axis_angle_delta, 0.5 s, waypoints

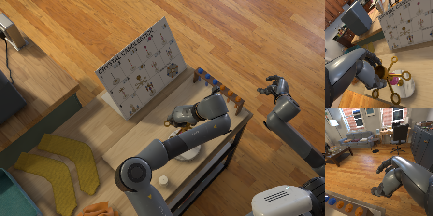R 537 -424 1015, 67 18 -72, 26 -97 0, 29, tips 17 15 124, 26 78 125, 6 43 74, -13 41 66. L 540 -34 1063, -2 -3 -100, -66 -75 4, 48, tips 16 -14 124, 26 -79 125, 6 -78 124, -13 -40 66. Camera 67 270 2229, 43 -20 -88, -48 -88 -4

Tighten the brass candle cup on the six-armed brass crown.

right position: 0.0 0.0 0.1; rotation: 0.30 -0.50 0.81 0.1; gripper: 2.9; thumb: 0.0 0.0 0.0; index: 0.0 0.0 0.0; middle: 0.0 0.0 0.0; ring: 0.0 0.0 -0.1
left position: 0.0 0.1 0.2; rotation: 0.06 -0.01 1.00 11.1; gripper: 4.0; thumb: 0.1 -0.4 0.0; index: 0.0 0.5 -0.1; middle: 0.0 0.5 0.0; ring: 0.0 0.0 0.0
